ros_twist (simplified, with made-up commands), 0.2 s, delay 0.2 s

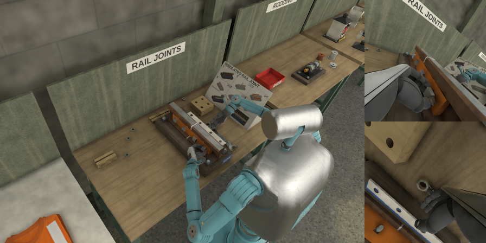R 568 -162 73, -1 100 -5, 0 -5 -100, 30, tips 15 24 125, 24 69 125, 7 69 125. L 437 50 116, 0 -94 -34, -100 0 1, 21, tips 15 -27 124, 23 -63 125, 6 -63 125. Base. Camera -119 795 1329, 48 -48 -74, -64 -77 8

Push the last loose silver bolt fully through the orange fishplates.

right_twist: {linear: {x: 0.000, y: 0.000, z: 0.000}, angular: {x: 0.00, y: 0.00, z: 0.00}}
right_gripper: {position: 0.030}
right_thumb: {thumb_x: 0.000, thumb_y: 0.000, thumb_z: 0.000}
right_index: {index_x: 0.000, index_y: 0.000, index_z: 0.000}
right_middle: {middle_x: 0.000, middle_y: 0.000, middle_z: 0.000}
left_twist: {linear: {x: 0.000, y: 0.000, z: 0.000}, angular: {x: 0.00, y: 0.00, z: 0.00}}
left_gripper: {position: 0.006}
left_thumb: {thumb_x: -0.007, thumb_y: 0.072, thumb_z: 0.019}
left_index: {index_x: 0.007, index_y: -0.041, index_z: 0.017}
left_middle: {middle_x: 0.001, middle_y: -0.029, middle_z: 0.016}
cmd_vel: {linear: {x: 0.000, y: 0.000}, angular: {z: 0.00}}
